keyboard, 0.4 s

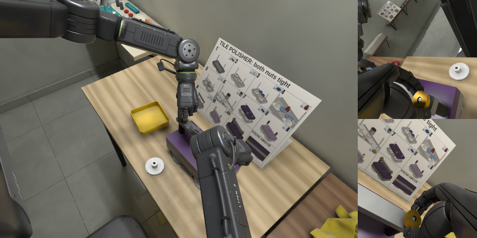R 149 553 287, 1 100 0, 88 -1 48, 28, tips 13 18 104, 20 59 106, 6 59 106, -8 34 56, -18 33 50. L 13 553 453, -1 100 -1, -5 1 100, 28, tips 12 -18 105, 20 -59 106, 6 -60 105, -9 -33 56, -18 -33 50. Base. Camera 724, 0 79 62, 100 0 0

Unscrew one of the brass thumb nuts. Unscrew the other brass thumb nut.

R> a1 q32 x21 thumb 4 36 -16 index -2 -19 -7 middle -1 -18 -8 ring 0 0 -2 little 1 0 -2 L> f1 w1 i1 q33 x22 thumb 4 -36 -17 index -3 19 -7 middle -1 17 -8 ring 0 0 -3 little 1 0 -2
